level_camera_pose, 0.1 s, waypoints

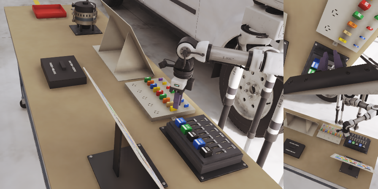R 191 616 957, 0 100 0, 41 0 91, 18. Base. Camera 687, 5 52 85, 100 -9 0
R548654489500600500541500591018 B500500500

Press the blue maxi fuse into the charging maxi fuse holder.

R540654513500600500511500599018
